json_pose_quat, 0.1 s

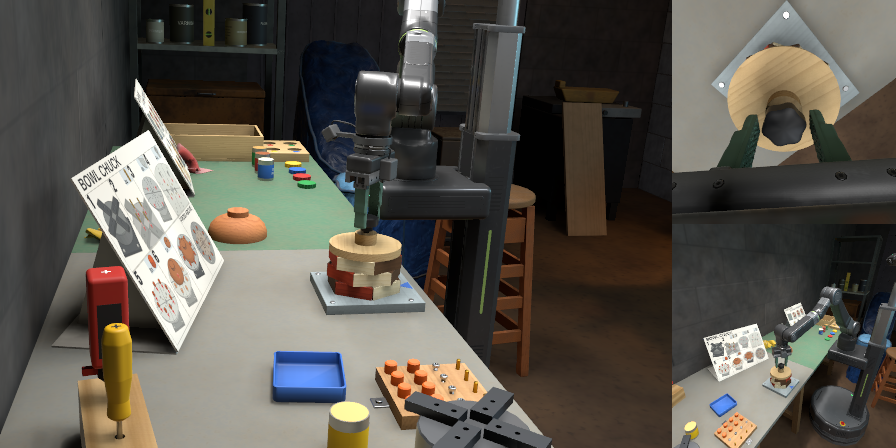R 320 599 151, 0 0 -100, -62 -79 0, 48. Base. Camera 659 1884 527, -21 -94 -28, -98 20 5
{"arm": {"position": [0.320, 0.599, 0.151], "rotation": [0.000, -0.945, 0.327, -0.001], "gripper": 0.048}, "base": [0.000, 0.000, 0.000]}

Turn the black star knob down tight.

{"arm": {"rotation": [0.000, -0.994, 0.106, -0.001]}}
